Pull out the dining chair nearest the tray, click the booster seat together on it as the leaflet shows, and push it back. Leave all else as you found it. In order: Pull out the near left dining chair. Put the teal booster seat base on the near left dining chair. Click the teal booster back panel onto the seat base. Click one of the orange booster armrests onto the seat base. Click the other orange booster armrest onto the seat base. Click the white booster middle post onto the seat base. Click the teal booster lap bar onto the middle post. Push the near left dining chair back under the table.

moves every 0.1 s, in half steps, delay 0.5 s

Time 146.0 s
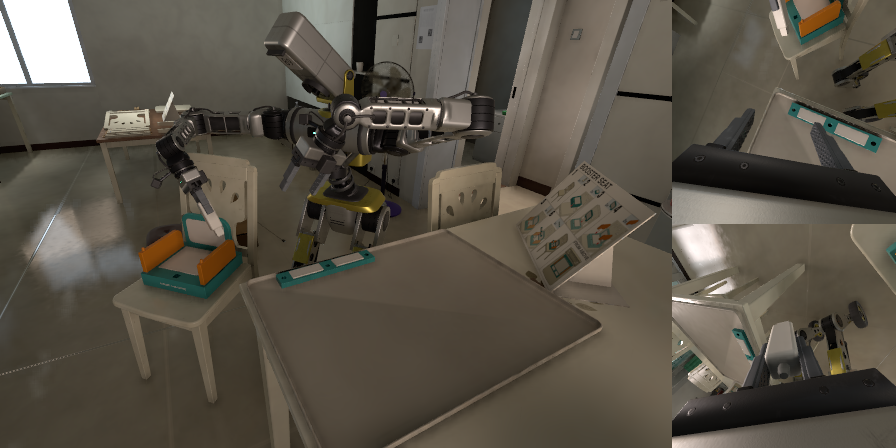C527 R406613490544587477452545576033e376561575 L481576448451587510575536555079e579532452

R424556556518532513500 L565498476468536479500
R424554556515534513500 L567498477469536478500
R425554559514534515500 L565498478469538475500
R424554561514532515500 L563496479470536476500e531510522
R423554558512532514500 L558496478474532478500e530510524
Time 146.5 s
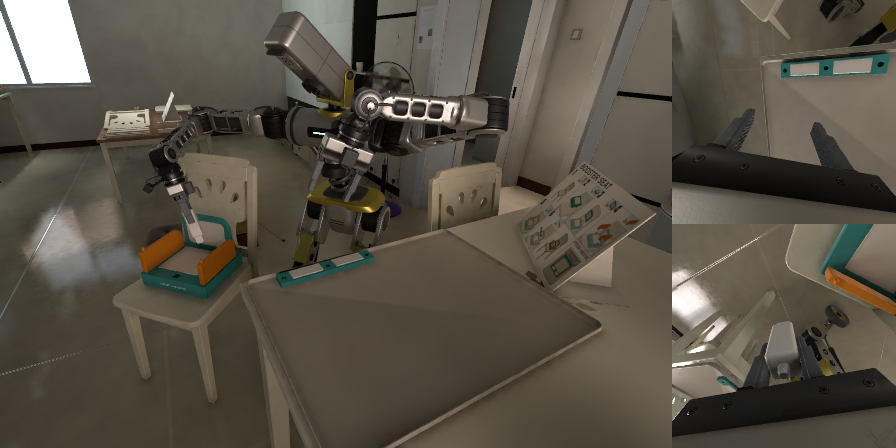C527 R385629507530594484474524594033e378561585 L499576441464593492592536513079e589533458

R426556557511532515500 L546498481479526482500
R431562554511532515500 L531500488485518487500
R443574545509526511500 L516500495493510492500
R456586533509518509500
R477594518504510505500e487528451
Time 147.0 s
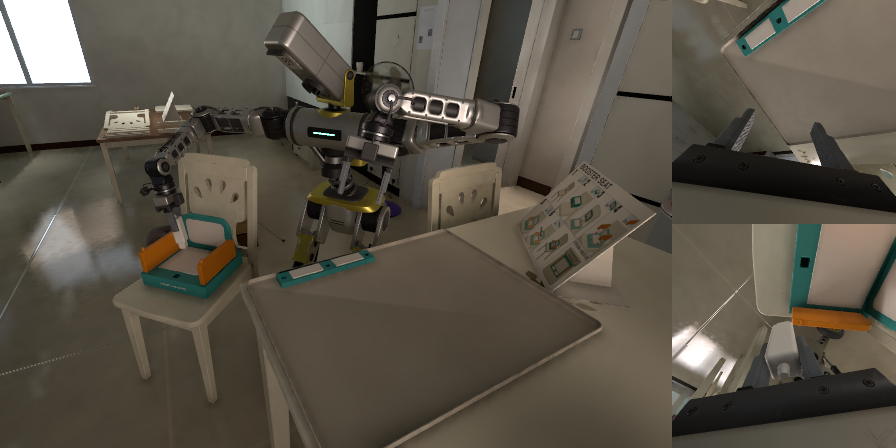C527 R364644523514599492503508600033e379561589 L517575435478594474595514472079e598537463

R494596505
R500576497
R504558501502500501500
R500530500
hold
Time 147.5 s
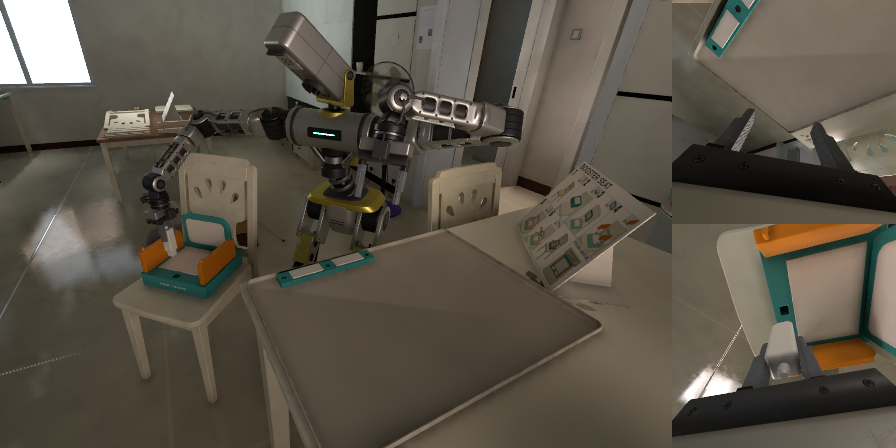C527 R347663536502600499528500596033e378565584 L525575432483593466590500457079e602540466

hold
hold
R501506498500500497500
R502514497
R504520498
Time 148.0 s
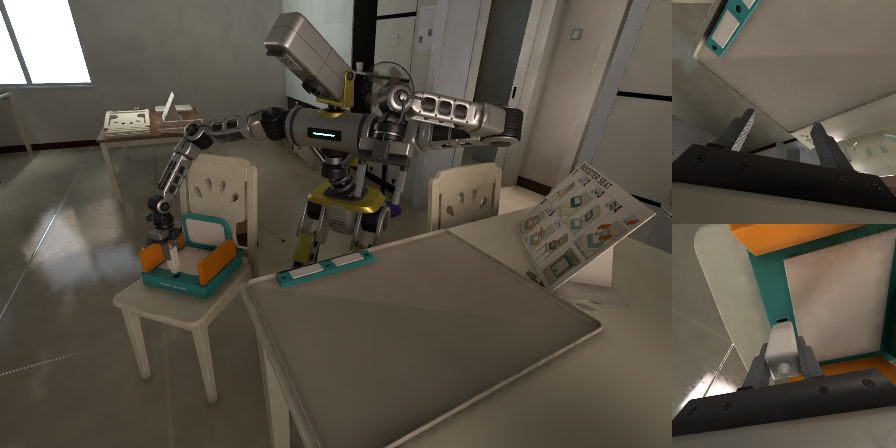C527 R346682537500600500529500596033e377573574 L524575432483593466590500457079e602540466

R502520501
R500522500
R500524500
R500526500
R500528500
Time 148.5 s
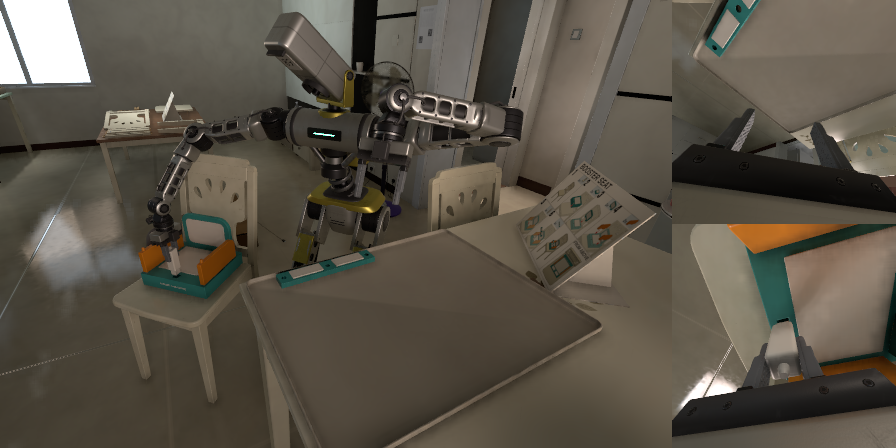C527 R346684536502600499530500596033e377574573 L524575432483593466590501457079e602540466

R500526500
R500524500
R502522501
hold
R503512500
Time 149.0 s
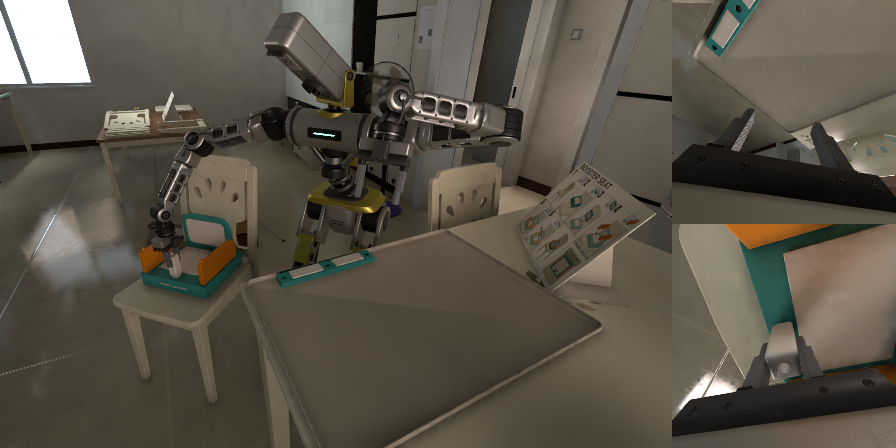C527 R346690536501600500529500596033e378579569 L524575432483593466590501457079e602540466

R503502500
R501500498
hold
hold
hold
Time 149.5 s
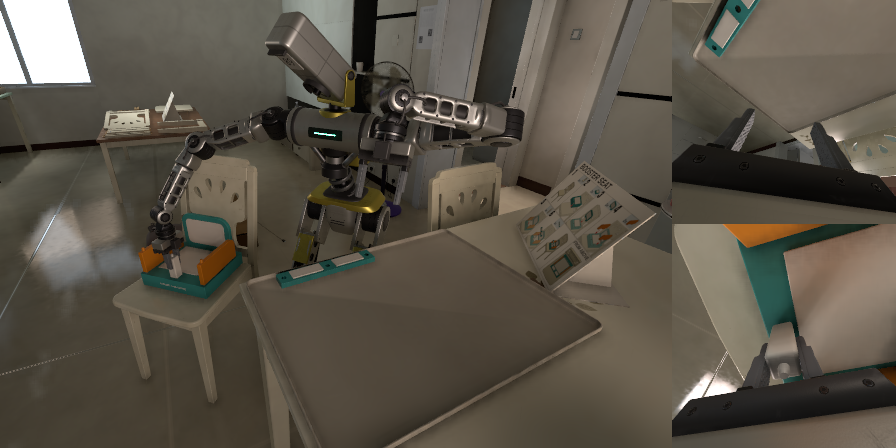C527 R346692536502600499529500596033e378581568 L525575432483593466590501457079e602540466

R500500500500498500523
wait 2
R500500500
R500486500
R500462500
R500438503500502500500
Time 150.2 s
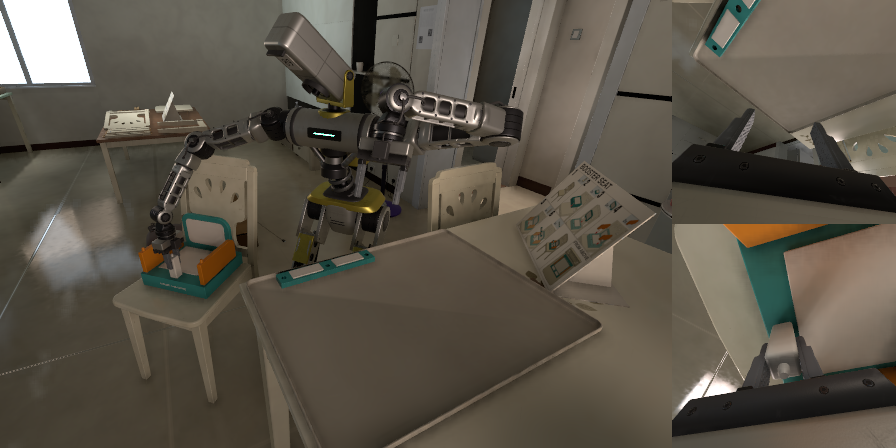C527 R346692536502600499529500596035e378581568 L524575432483593466590501457079e602540466

R502422501
R503410500
R507402498501502498500
R521404491501510498500
R543414479498520499500
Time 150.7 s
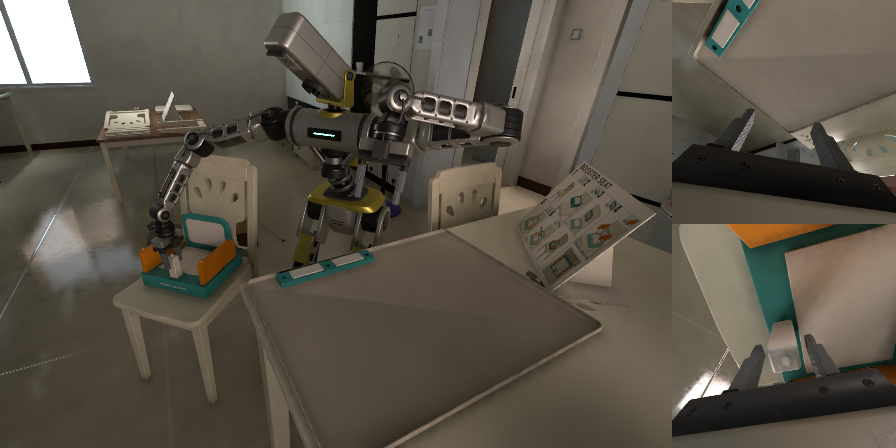C527 R346688536502600499529500596056e377578570 L524575432483593466590500457079e602540466

R562430469500528500500
R577446462501534498500
R584458460501538498500
R585460458501538498500
R587460459501538498503
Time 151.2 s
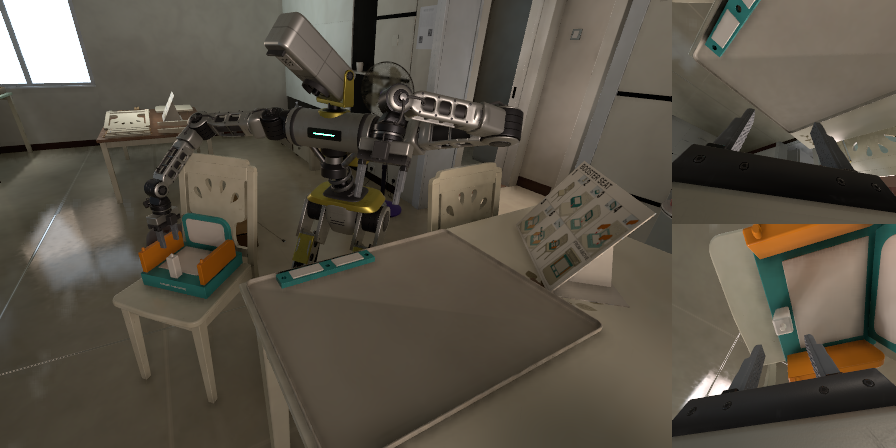C527 R349663536502600500532500595056e378565585 L524575432483593466590500457079e602540466

R588462458501540498500
R586464456501540498500
R588466458501540498500e488502466
R588468458501540498500e485502457
R588470458500540500500e485502442
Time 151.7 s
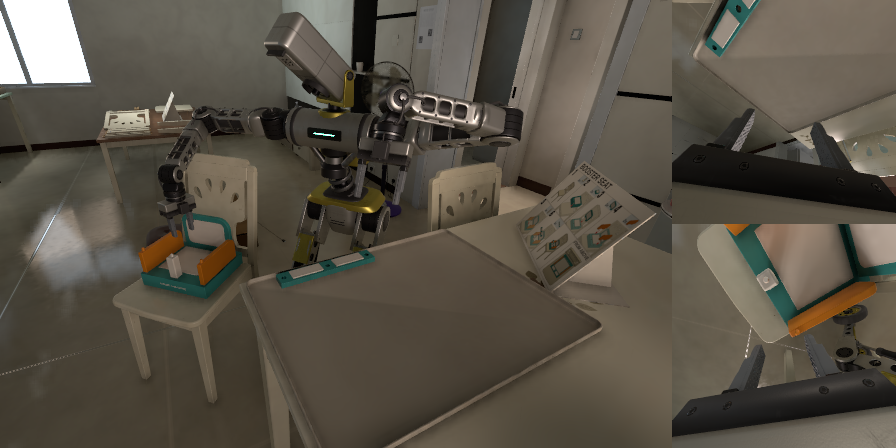C527 R369648526501600499560500580056e380562590 L524575432483593466590500457079e602540466

R591472457500542500500
R591472457501542498500
R591472457501540498500
R589474456500540497500
R591476457500542497500
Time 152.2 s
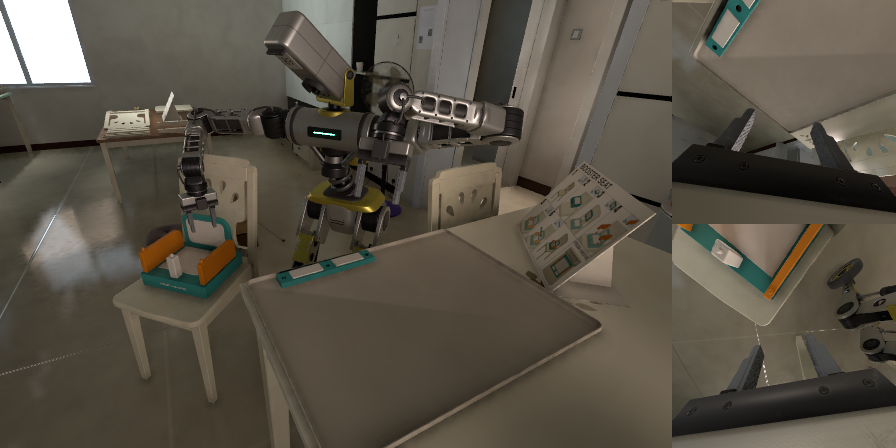C527 R393638514501600499585499553059e377562582 L524575432483593466590500457079e602539466

R592480456500542500500e513506393
R592484456500542500500e524504389
R592486456501542498500e533504390
R592486456501542498500e545506391
R592486456500542500500e550504398
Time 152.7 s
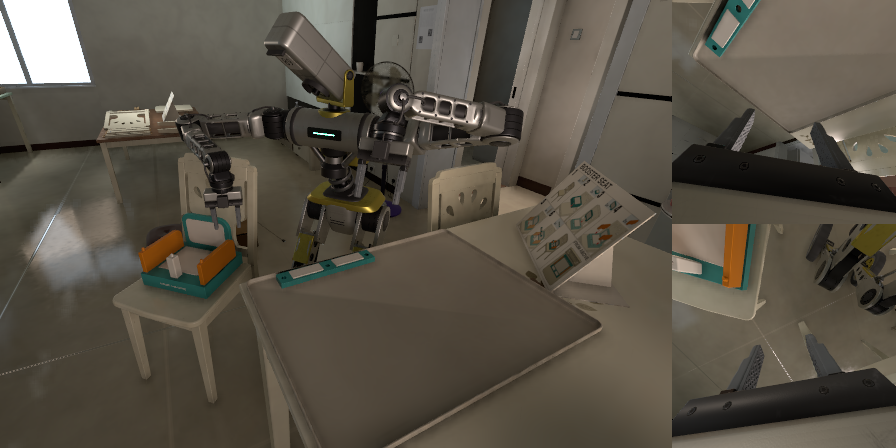C527 R418630502501600499599499517059e375564560 L524575432483593466590500457079e602539466

R593488457500542500500
R593490454500542500500
R593492454498542499500
R593496457498542499500
R593498457501542498500
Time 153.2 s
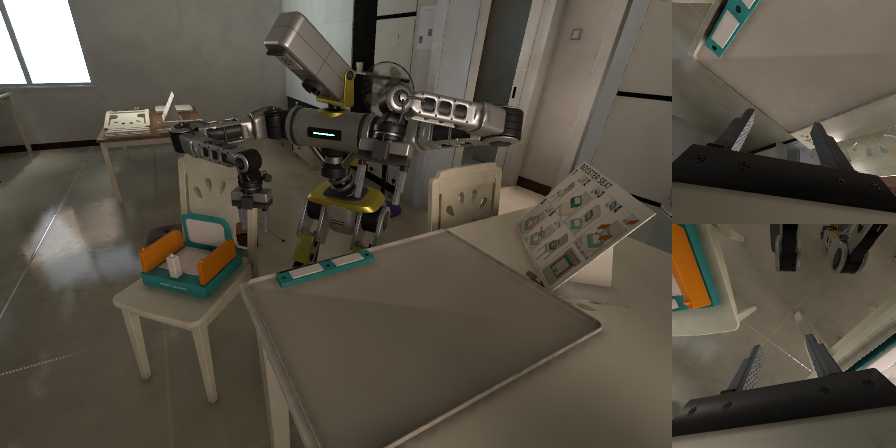C527 R443626490500600500597500478059e383566530 L524575432484593466590500457079e602539466

R592500456501542498500
R592502456498542499500
R589500456498542499500e585498458
R577500462500536500500
R560500469500526500500
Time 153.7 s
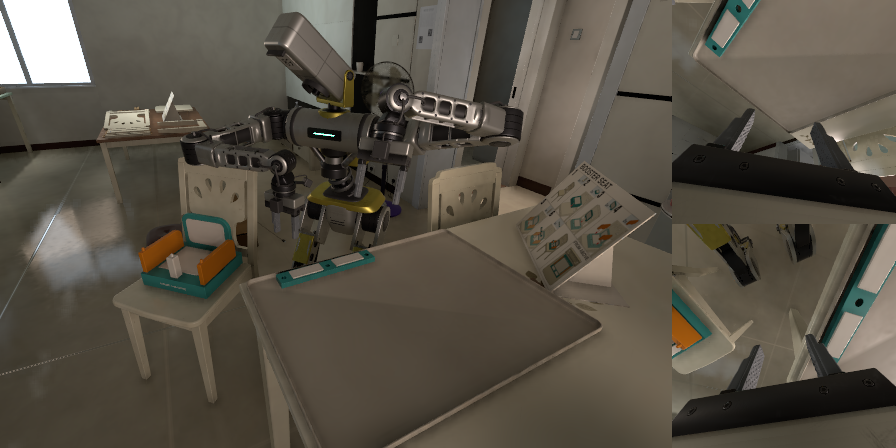C527 R468623478499600499581500442059e402568506 L524575432484593466590500457079e602540466

R539500481498516499500
R514500491498508499500
R501500498
hold
hold
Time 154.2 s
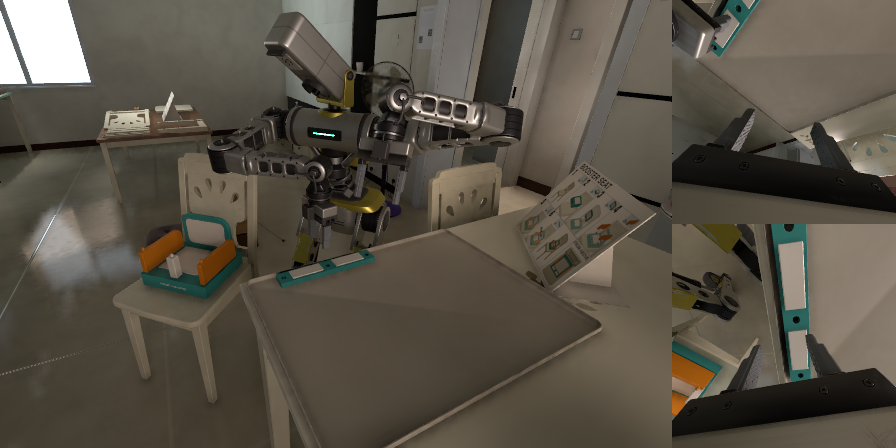C527 R493623467499600500553501415059e426569493 L525575432484593466590500457079e602540466

R496524499
R494546498
R494550498
R496540499
R497532500
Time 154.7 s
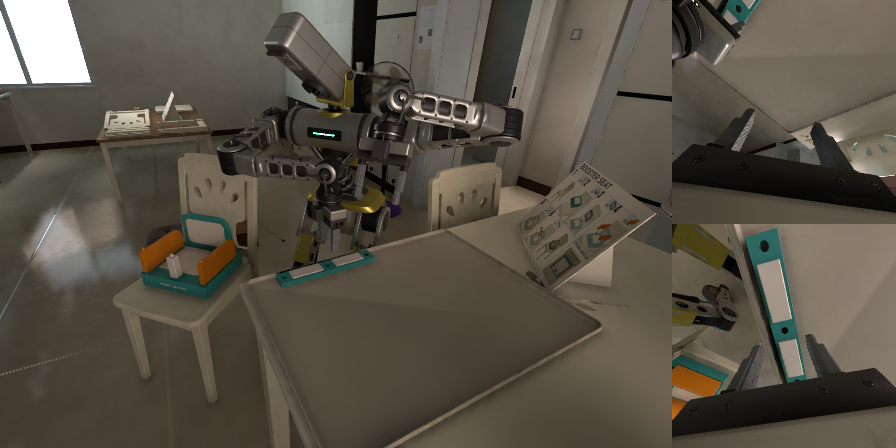C527 R498623464500600500546500411059e431569491 L524575432483593466590500457079e602540466

R500528500
R500526500
R501524498498500499500
R504518495
R504514491
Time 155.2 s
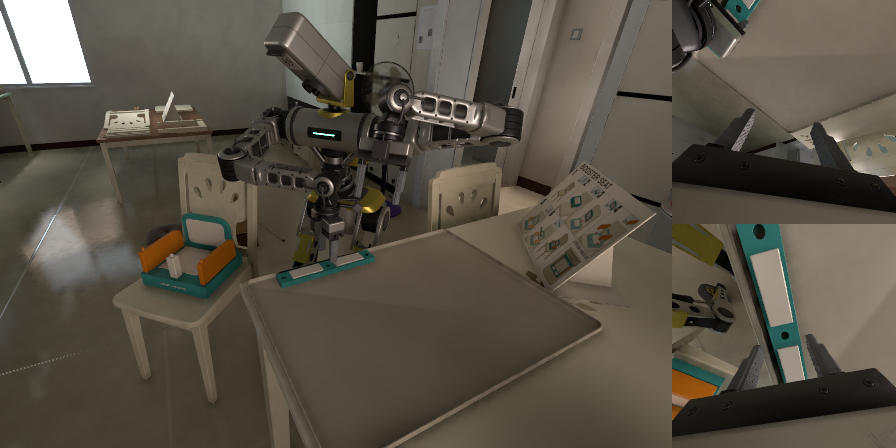C527 R497633464500600500547500412059e431574492 L524575432483593466590501457079e602540466

R507508488
R507504488
R507504490
R505510494
R501514496
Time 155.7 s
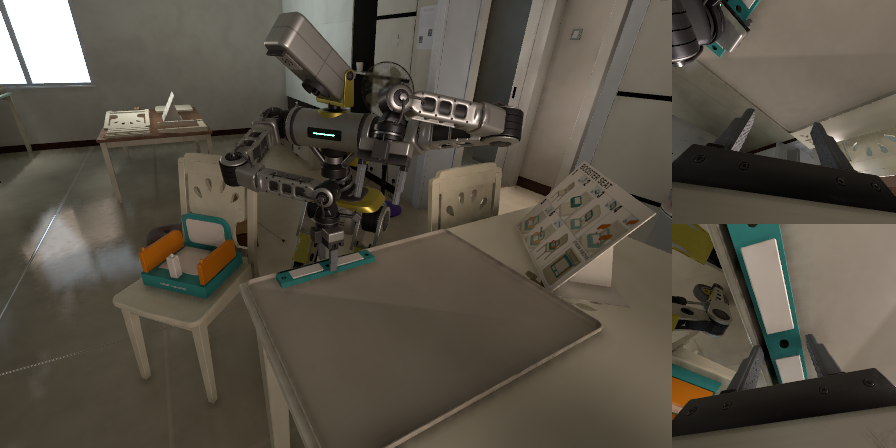C527 R497640463500600499547499411059e431578493 L524575432483593466590501457079e602540466

R500514500
R500508500
hold
hold
R500500500500500500460
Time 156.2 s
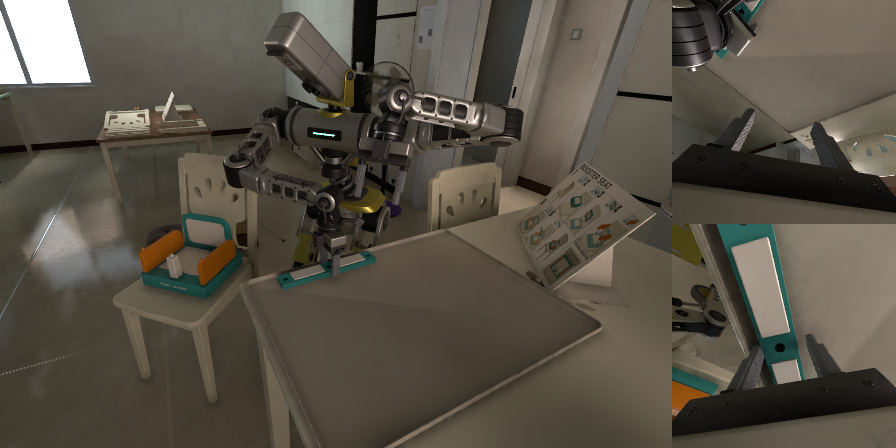C527 R498642461500600499547499411059e434579493 L524575432483593466590501457079e602540466

R500500500500500500460
R500500500500500500460
R500500500500500500490
R500500500500500500490
R500500500500500500490
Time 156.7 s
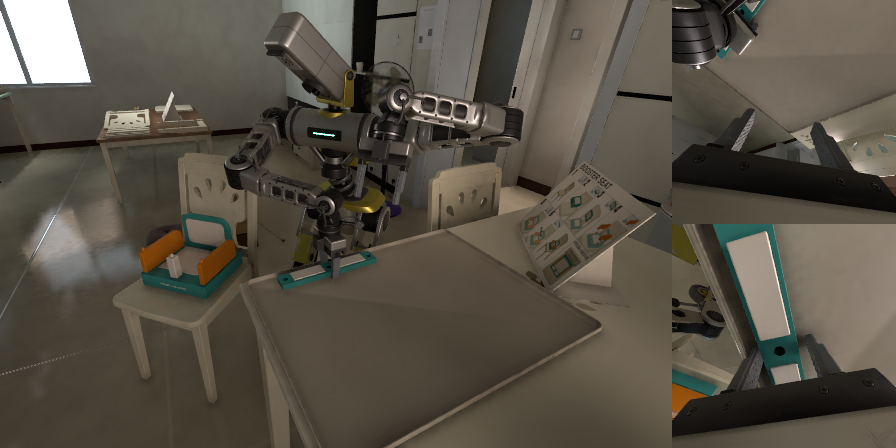C527 R498644461500600499547499412059e434580493 L524575432483593466590501457079e602540466

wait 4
R500484500e498484496
R500468500
R500454500
R499446502
R500436500
R500432500
R500440500
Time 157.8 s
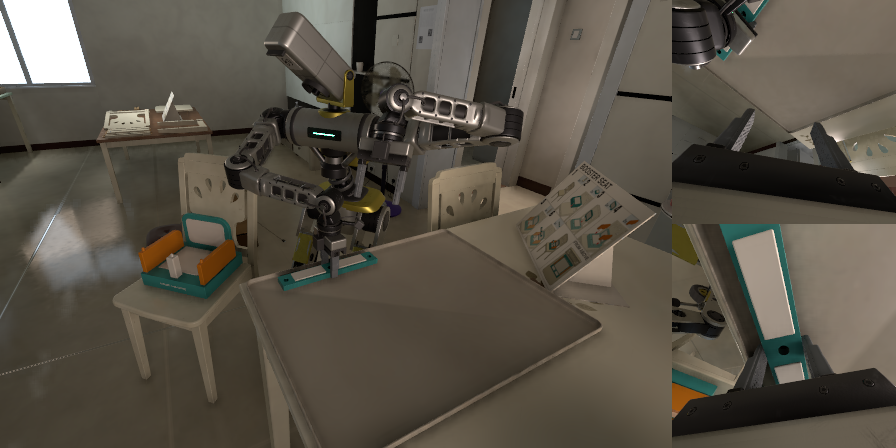C527 R498642461500600499547499412048e434578493 L524575432483593466590501457079e602540466

R500456500
R500478500
hold
R500498500
hold
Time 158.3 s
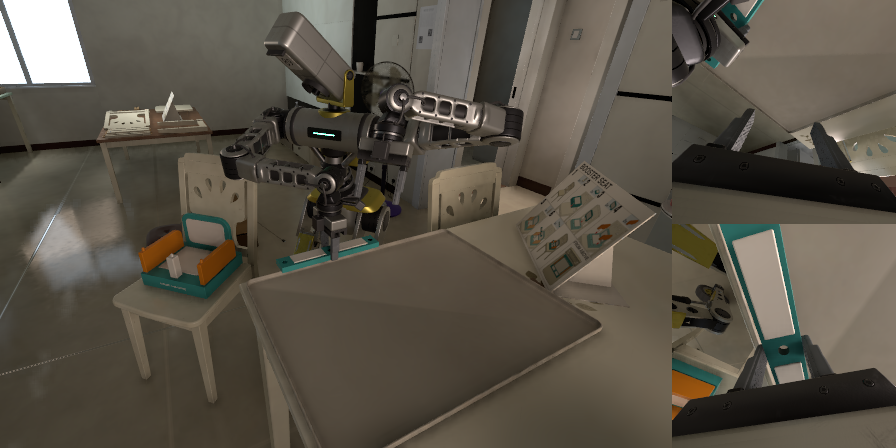C527 R498627461500600499547499412048e433571491 L524575432483593466590501457079e602540466

R496500502500502500500
R477504511500506500500
R455508521500512500500e453500513
R434510533500520500500
R418512541502524501500
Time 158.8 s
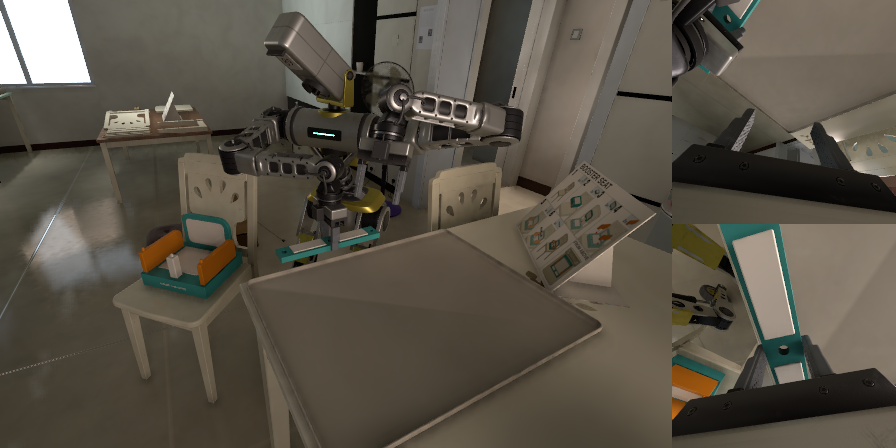C527 R498621461500600499547499411048e433568491 L524575432483593466590501457079e602540466

R410514546503524500500
R407514546502520501500
R407514546502518501500
R407514546502516501500e420500565
R407514546500514500500e420496575
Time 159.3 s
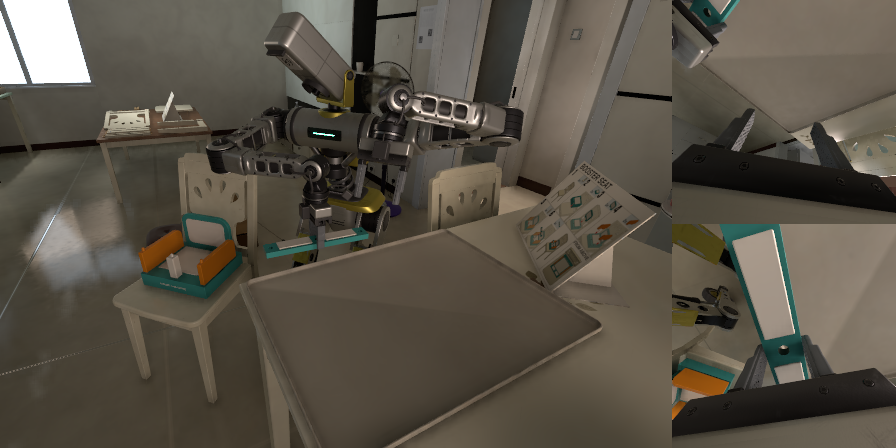C527 R487623466500600499536499407048e423569494 L524575432483593466590501457079e602540466

R409514547500514500500e428498581 L500500500
R409516547502514501500e434500588
R407514546502514501500e443496592
R408514544502514501500e449496597
R408514544502512501500e456492601
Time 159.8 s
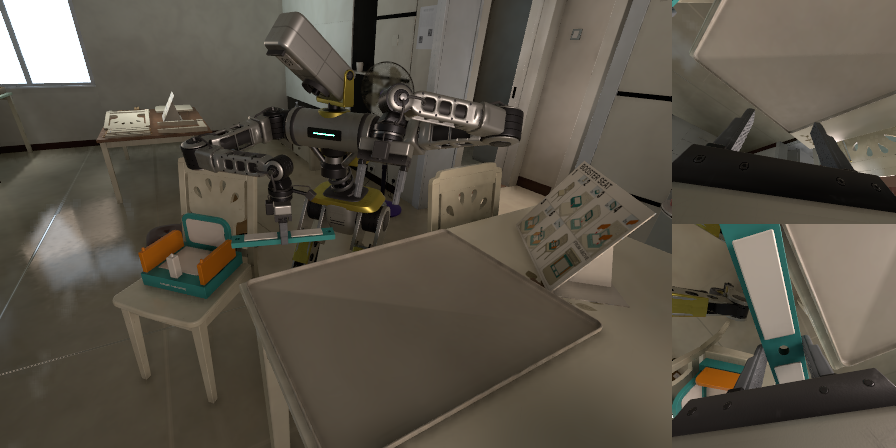C527 R462627479500600499519499402048e399571509 L524575432483593466590501457079e602540466

R409514547500512500500e466488604
R409514547500512500500
R408514544502512501500
R408512544502510501500
R407512546500510500500
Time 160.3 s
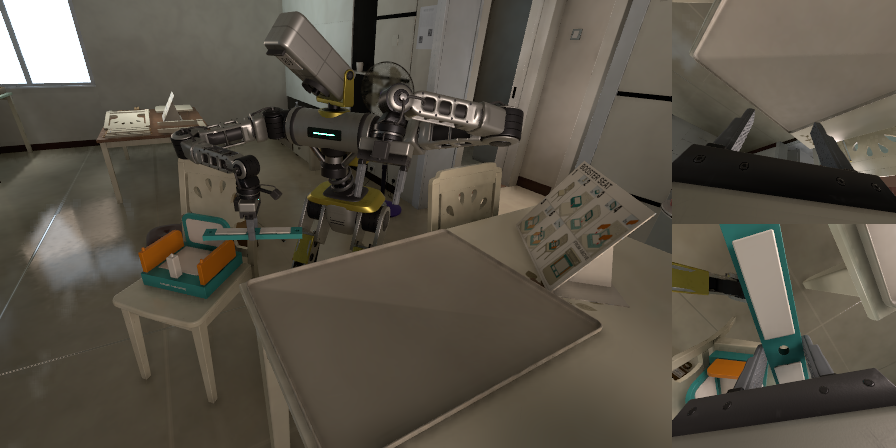C527 R436631491500600500506500400048e382571534 L524575432483593466590501457079e602539466

R407514546500512500500
R408514544502512501500
R410514546502510501500
R410514546499510502500
R407512546499510502500
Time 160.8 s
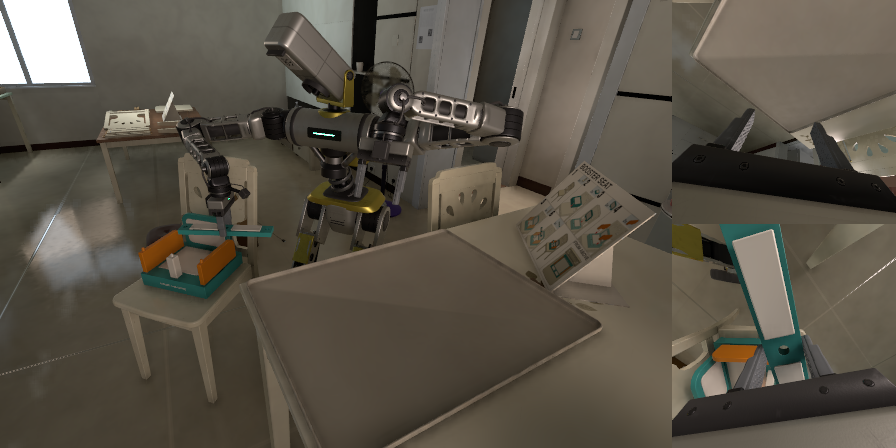C527 R411635504500600500495500400048e375567562 L524575432483593466590501457079e602540466

R407512546500510500500
R408512544500510500500
R408514544502510501500
R407514546502510501500
R410518546500510500500
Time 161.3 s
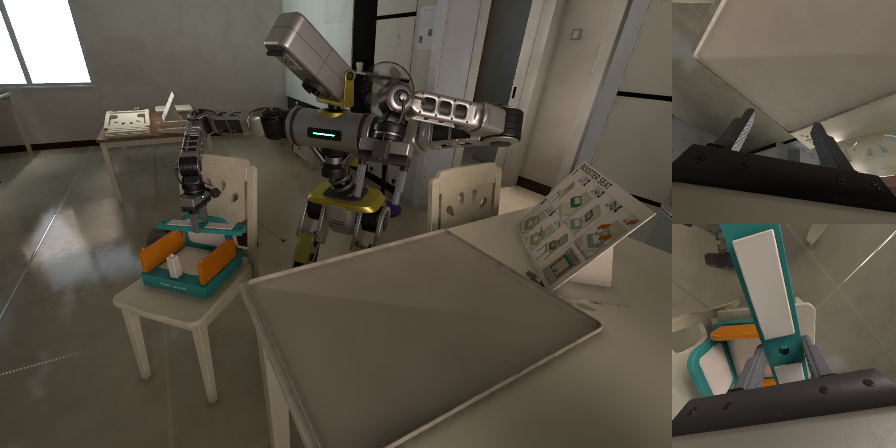C527 R386639517500600500485500401048e378563584 L524575432483593466590501457079e602540466

R414524544499510502500
R426546537500508503500
R444568529502506501500
R469584515
R492590504
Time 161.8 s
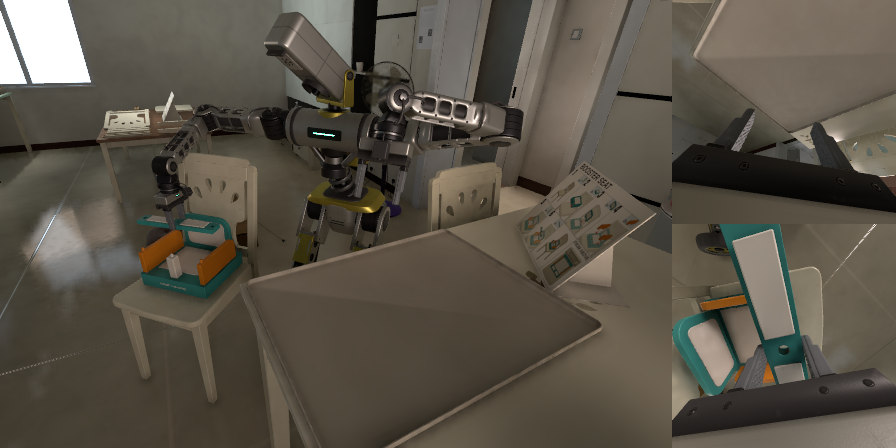C527 R360643529501600501476501403048e380560592 L524575432483593466590501457079e602540466

R501578498e492522464
R501556498e492516467
R501528498
hold
hold
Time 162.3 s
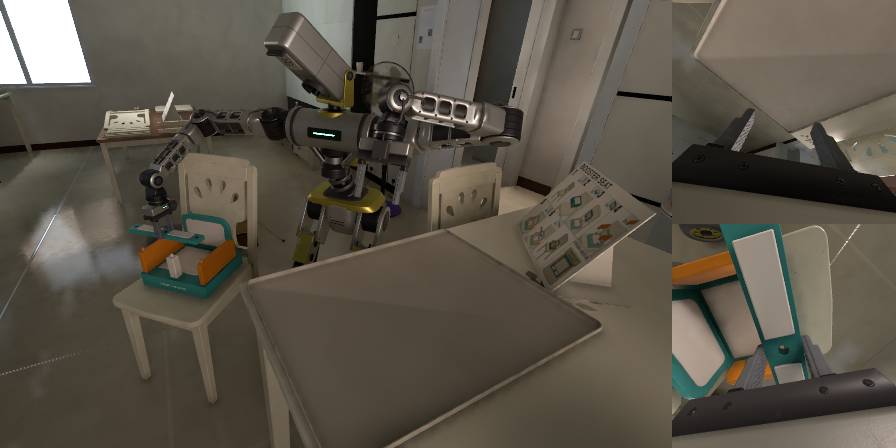C527 R345660537500600501470501404048e379564587 L524575432483593466590501457079e602540466

R500498500
R500500500
R500510500498500499500
R500520503
R500524503
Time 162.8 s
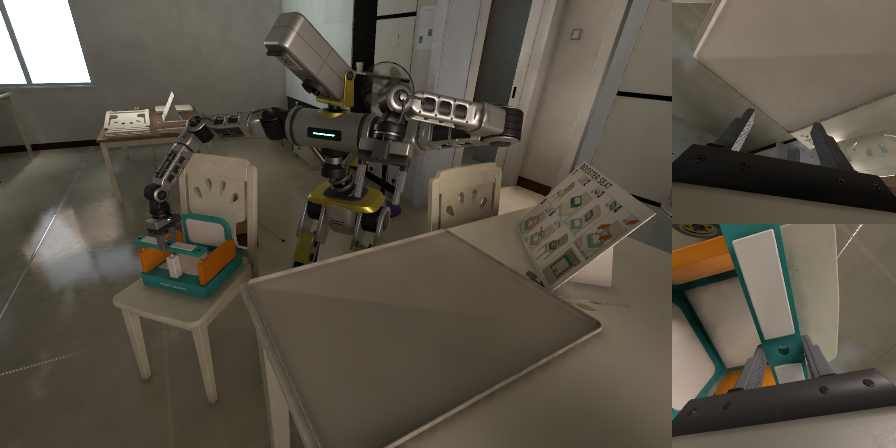C527 R345670537500600501471501404048e377568580 L524575432483593466590501457079e602540466

R500524500
R500522500
R500520500
R501520498
R500520500499502502500
R500520500
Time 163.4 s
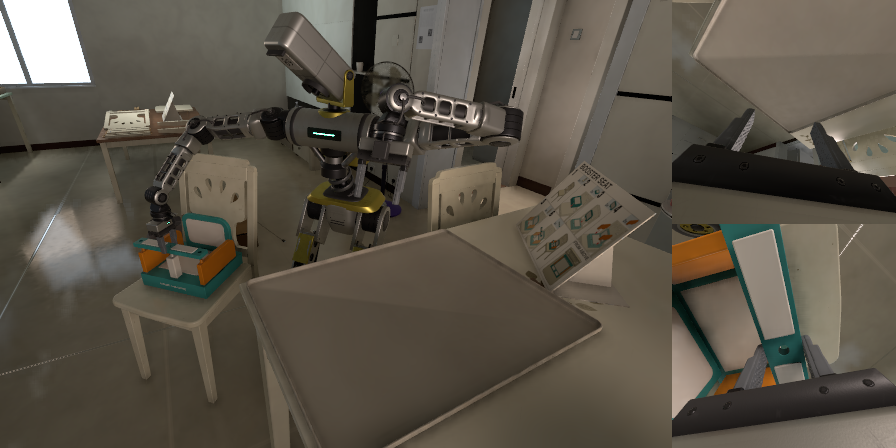C527 R345674537501600500471500404048e377570579 L524575432483593466590501457079e602540466

R499518502500500500500
R499520502
hold
R500508503
R500498503
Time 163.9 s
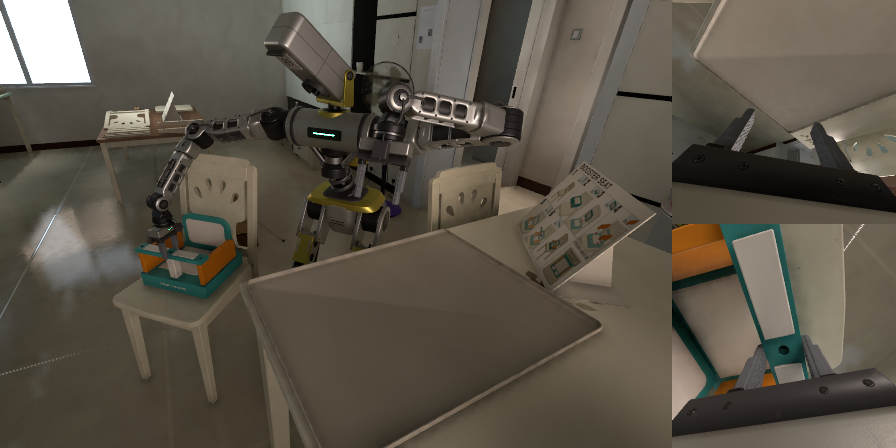C527 R346680537500600500470500405048e377573576 L524575432483593466590501457079e602540466

R499496502
hold
hold
hold
R499496502500500500524
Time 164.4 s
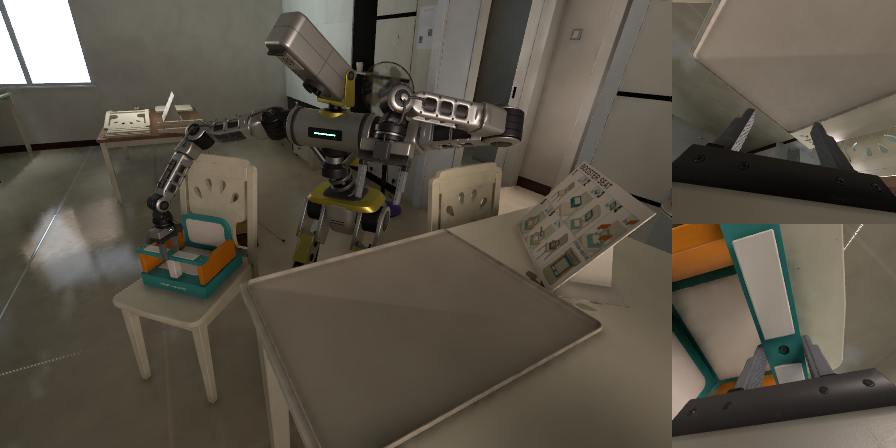C527 R346680537500600499470500405048e377573575 L525575432483593466590501457079e602540466

hold
hold
hold
R501486498
R501462498
R500436500
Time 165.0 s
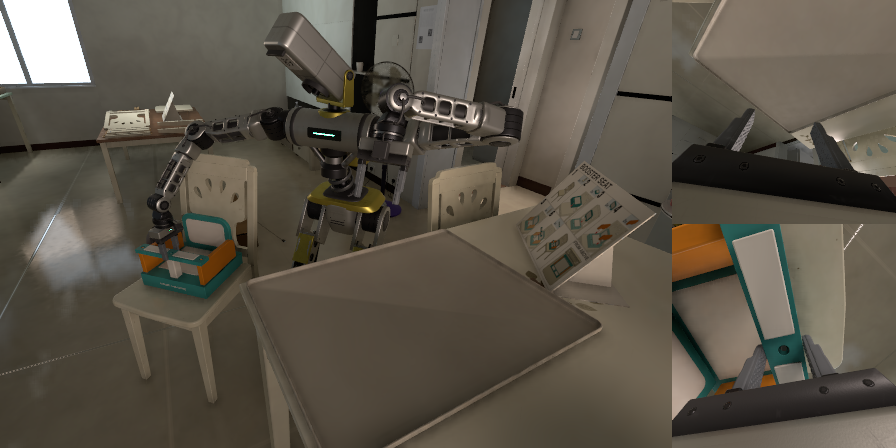C527 R345680537500600500470500405066e377573576 L524574432483593466590501457079e602540466

R500420500
R500408500
R504400498500498500500
R509398494500492500500
R517400487499486502500
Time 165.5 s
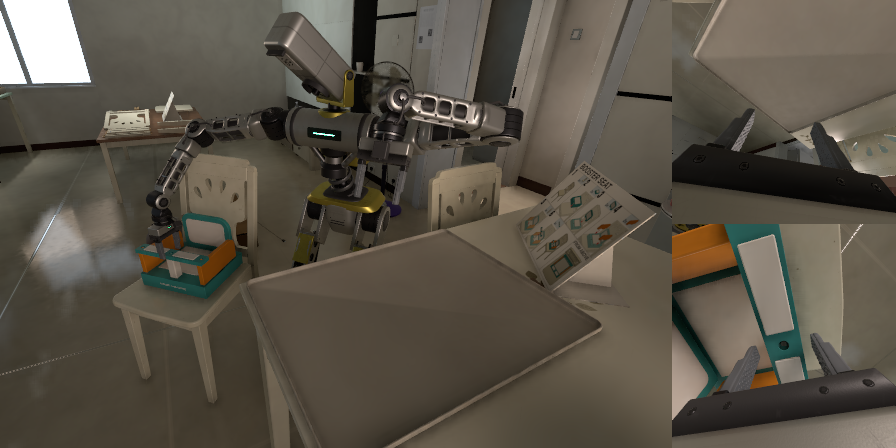C527 R345676537500600499470500405072e377571578 L524575432483593466590500457079e602540466

R525402479496482502503
R533404472495476504500
R535406469495472504504
R538408468495470504500
R539410467494470505500
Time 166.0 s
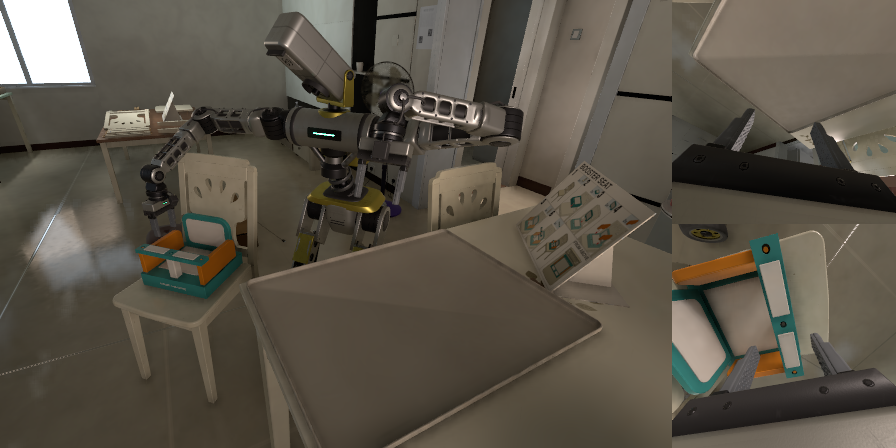C527 R346650536500600499473499404072e380561591 L524575432483593466590501457079e602540466

R540410465494470505500
R543412465494468505503
R547414460495466506500
R552418456494464508500
R556424454493460510500
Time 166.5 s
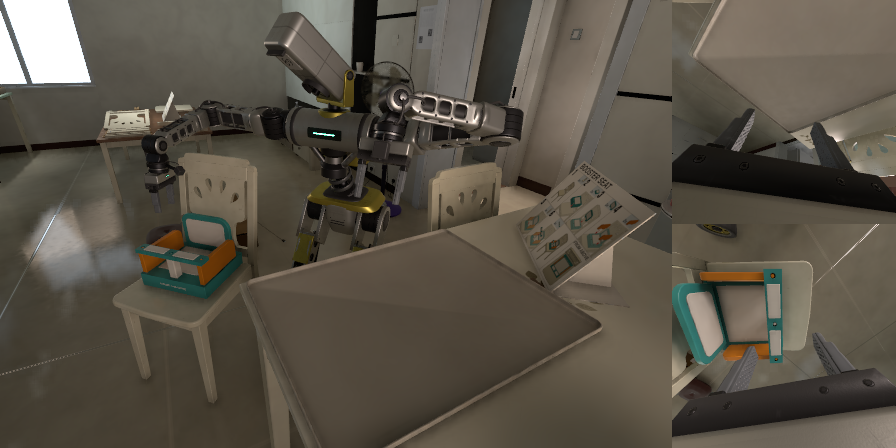C527 R355624529496600494495494400077e384557598 L524575432483593466590500457079e602540466

R558428451493456512500
R559432449493456512500
R563438447495454514500
R568444444495450516500e482490437
R572454439494448518500e484482434
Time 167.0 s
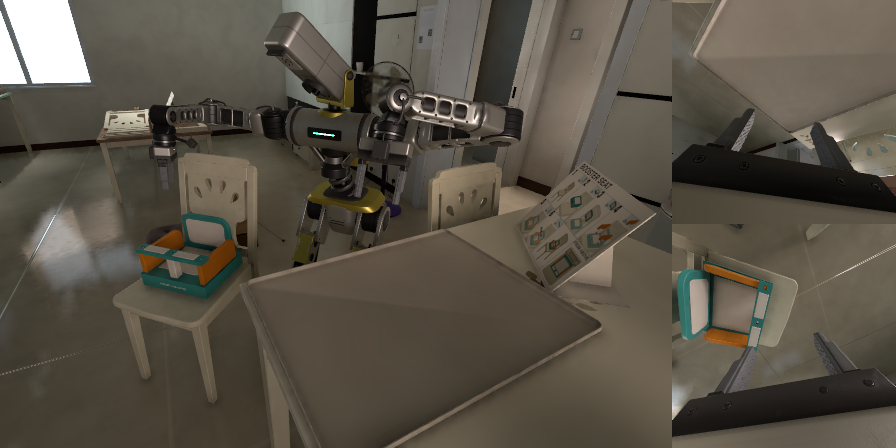C527 R367600519493599486527489404080e383557596 L524575432483593466590500457079e602540466

R573464437495448521500
R566472444496454519500
R551480458495464514500
R532488474496476509500
R514494488
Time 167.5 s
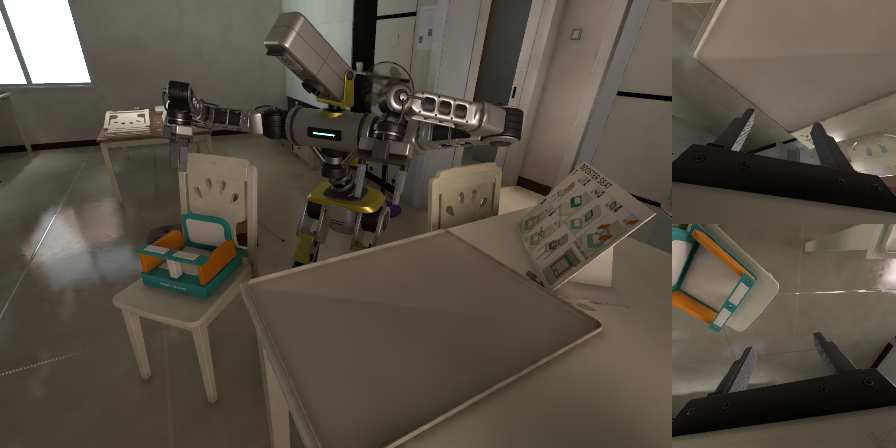C527 R385581504488596476566490426080e377556583 L524574432483593466590500457079e602539466

hold
hold
hold
E509498
E533492
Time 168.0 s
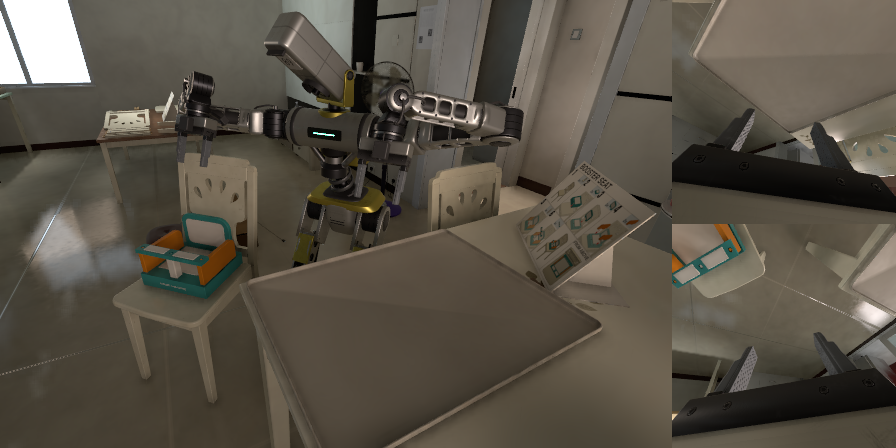C527 R400574492484593467590500456080e375553566 L524575432483593466590500457079e602539466

E564484
E588478
E595477
E579481
E549488
hold
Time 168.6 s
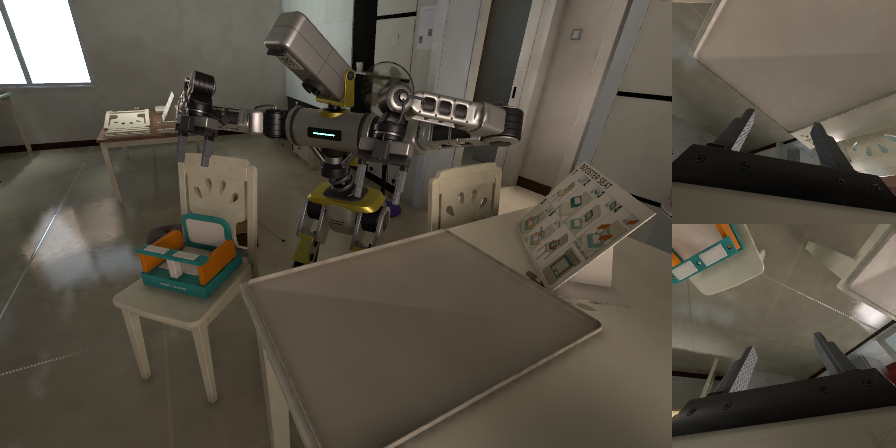C527 R400574491484593466590500457080e375553566 L524575432483593466590501457079e602540466

hold
hold
hold
hold
hold
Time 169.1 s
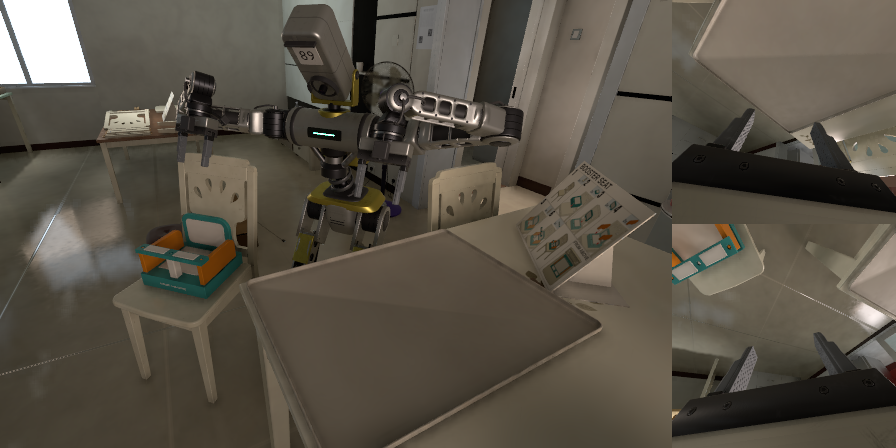C527 R400574491484593466590500457080e375553566 L524575432483593466590501457079e602540466

B499500502
B496500509
R501500502 B491500521
R503500501 L503500501 B486500534
B480499547
L503500501 B476498557
R500498500 B473498565
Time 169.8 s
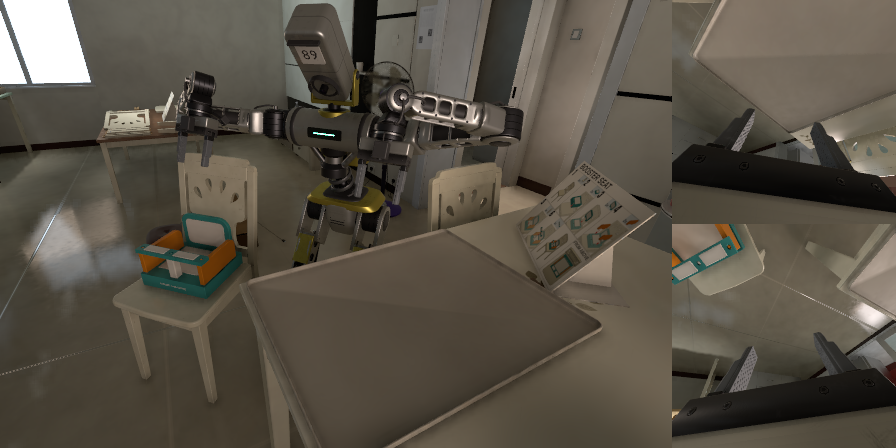C527 R400574491484593466590500457080e375553566 L525575432484593466590501457079e602540467

B470498570
R502500500 B469498574
B469498574
R500500500 B470498572
L500500500 B471498568
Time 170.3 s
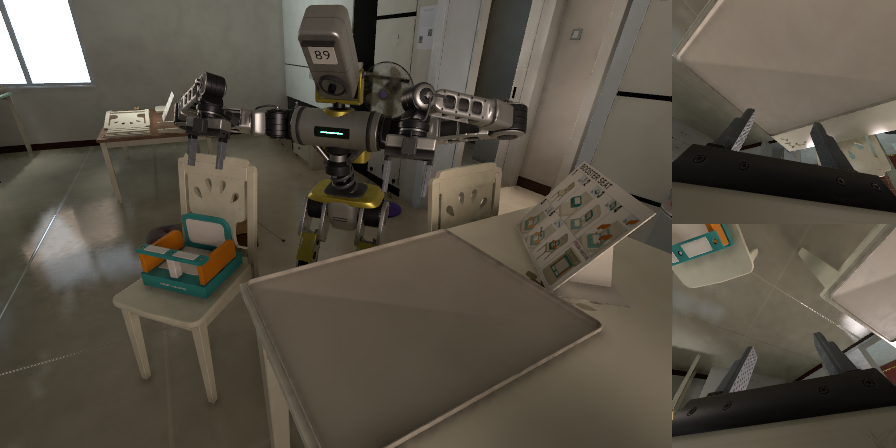C527 R413574485489593464596500470080e377553555 L545575444489593464596501471079e617540490

B474499562
B478499553
B483499542
L498500498 B488499529
R498500500 B494500516
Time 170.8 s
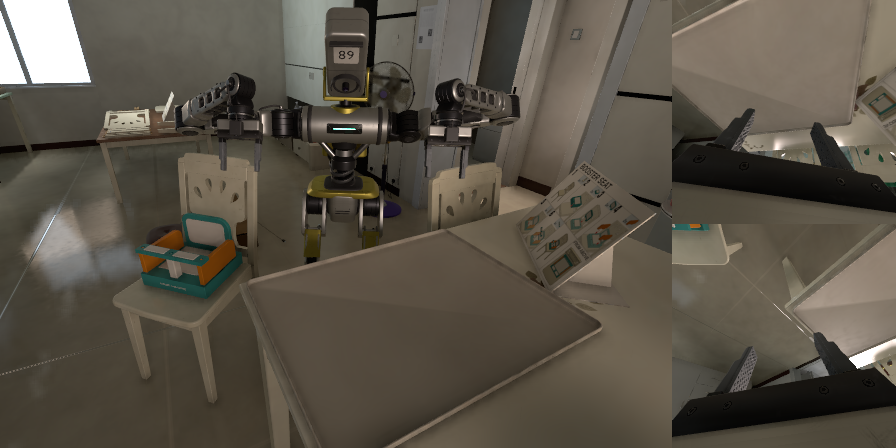C527 R440574478499593463600500498080e386552536 L577575475499593462600501498079e634540539

R496500499 L499500496 B497500506
R498502500 B495500503
L498500500 B489500506
B482500512
B475500516
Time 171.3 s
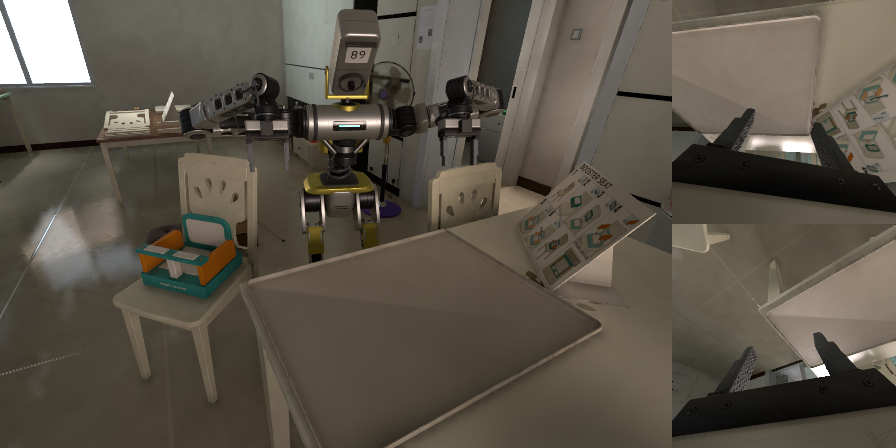C527 R458574478506593463599500516080e395552525 L594574501506593463599501516079e638540573

B469500520
B463499523
L502500502 B458499527
R500498500 B453499530
B448498534
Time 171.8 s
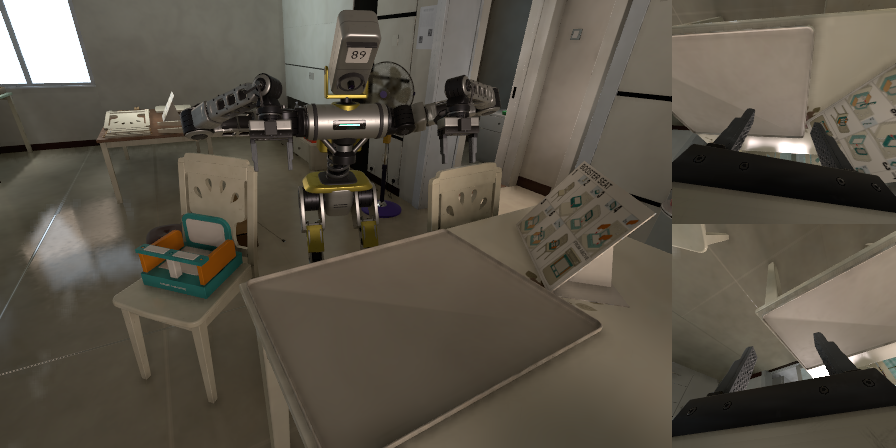C527 R460574481507593463598500519080e395553526 L595575507507593463598501519079e637540581

B444498536
B440498539
B437498541
B434497543
B431497544
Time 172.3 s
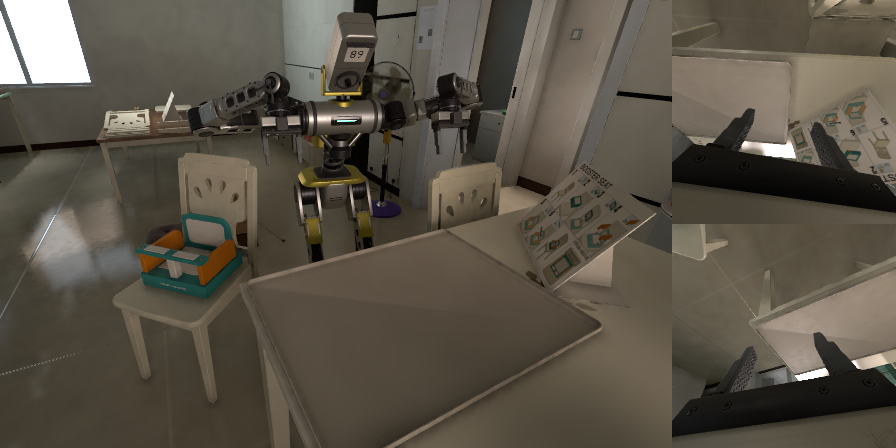C527 R466574498510593464596500528080e397553536 L598575536510593464596501528079e633540614

B429497545
B429497546
B428497546
B428497546
B428497546
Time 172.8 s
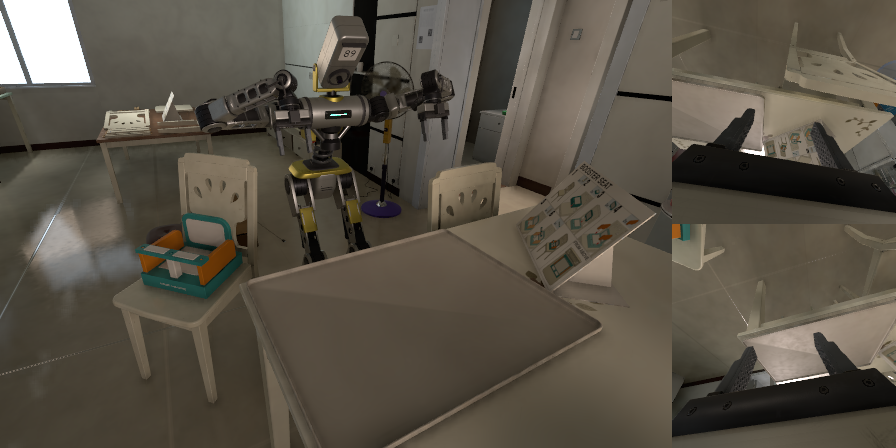C527 R472574524516593466591500542080e398553552 L596575583515593466591501542079e619540665

R500500500 B430497546
B431497545
B433497543
B436498541
B440498539
